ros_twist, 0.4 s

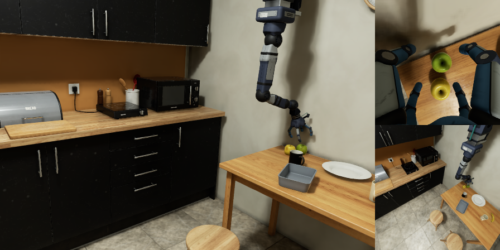R 328 -102 888, 44 -14 -89, -84 -41 -35, 116, tips 0 -66 146, 66 0 146, 0 66 146, -66 0 146. Base. Camera -1583 -1086 1431, 63 74 -25, 77 -64 5

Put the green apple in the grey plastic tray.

twist: {linear: {x: 0.007, y: -0.007, z: -0.008}, angular: {x: 0.05, y: 0.03, z: -0.08}}
gripper: {position: 0.117}
thumb: {thumb_x: 0.000, thumb_y: 0.000, thumb_z: 0.000}
index: {index_x: 0.000, index_y: 0.000, index_z: 0.000}
middle: {middle_x: 0.000, middle_y: 0.000, middle_z: 0.000}
ring: {ring_x: 0.000, ring_y: 0.000, ring_z: 0.000}
cmd_vel: {linear: {x: 0.000, y: 0.000}, angular: {z: 0.000}}
